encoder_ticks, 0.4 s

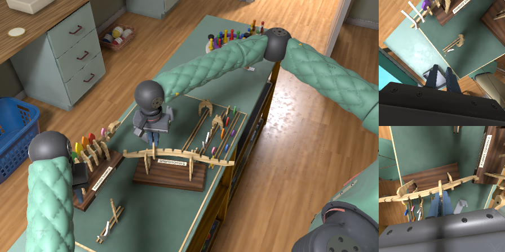R joints 95 5 -89 90 -85 90 -44, 697 247 198, -1 1 -100, 78 63 0, 6. L joints 103 82 -89 111 97 -103 3, 627 565 276, 0 0 -100, -46 -89 0, 20. Torso joints 563. Camera 77 653 1069, 50 -46 -73, -67 -74 0
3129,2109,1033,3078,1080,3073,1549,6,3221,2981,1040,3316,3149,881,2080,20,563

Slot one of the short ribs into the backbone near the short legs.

3121,2107,1023,3078,1069,3066,1550,0,3221,2980,1040,3315,3149,881,2079,20,562
